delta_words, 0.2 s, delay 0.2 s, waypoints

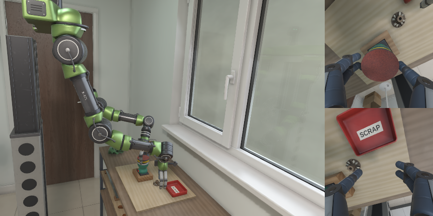R 35 672 1076, 0 100 0, 17 0 -99, 75, tips 0 -46 145, 12 45 147, -12 46 147. L -84 618 1245, 0 100 2, -24 2 -97, 81, tips 0 49 145, 12 -48 147, -12 -48 147. Base. Camera 1526, 1 22 98, 100 -6 0

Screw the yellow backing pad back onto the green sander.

R right 0 tipaway 0 open 1t500500500i500500500m500500500 L left 2 near 1 tipnear 1 ccw 60 tipright 1 open 1t500499500i500500500m500499500 B500500500
